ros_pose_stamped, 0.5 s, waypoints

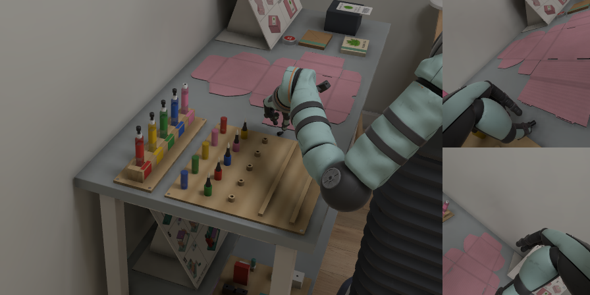R 419 -157 423, 0 0 -100, 100 0 0, 81, tips 13 -10 103, 18 89 104, 3 90 105. L 429 73 28, -10 -27 -96, -94 34 1, 8, tips 13 -25 105, 13 -54 105, 6 -37 62. Base. Camera -19 1213 765, 39 -73 -56, -87 -50 5
right_pose: {position: {x: 0.4190, y: -0.1573, z: 0.4232}, orientation: {x: -0.707, y: -0.708, z: 0.000, w: 0.000}}
right_gripper: {position: 0.0806}
right_thumb: {thumb_x: 0.0126, thumb_y: -0.0103, thumb_z: 0.1033}
right_index: {index_x: 0.0178, index_y: 0.0890, index_z: 0.1043}
right_middle: {middle_x: 0.0034, middle_y: 0.0896, middle_z: 0.1053}
left_pose: {position: {x: 0.4295, y: 0.0731, z: 0.0283}, orientation: {x: 0.568, y: -0.810, z: 0.081, w: 0.121}}
left_gripper: {position: 0.0079}
left_thumb: {thumb_x: 0.0128, thumb_y: -0.0249, thumb_z: 0.1046}
left_index: {index_x: 0.0127, index_y: -0.0539, index_z: 0.1050}
left_middle: {middle_x: 0.0056, middle_y: -0.0370, middle_z: 0.0622}
base: {forward: 0.0000, left: 0.0000, turn_left: 0.000}

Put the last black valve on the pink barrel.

right_pose: {position: {x: 0.4190, y: -0.1573, z: 0.4232}, orientation: {x: -0.707, y: -0.708, z: -0.001, w: 0.000}}
left_pose: {position: {x: 0.4292, y: 0.0721, z: 0.0148}, orientation: {x: 0.568, y: -0.820, z: 0.041, w: 0.058}}
left_gripper: {position: 0.0085}
left_thumb: {thumb_x: 0.0128, thumb_y: -0.0244, thumb_z: 0.1039}
left_index: {index_x: 0.0126, index_y: -0.0542, index_z: 0.1050}
left_middle: {middle_x: 0.0055, middle_y: -0.0369, middle_z: 0.0622}
base: {forward: -0.0001, left: -0.0001, turn_left: 0.000}
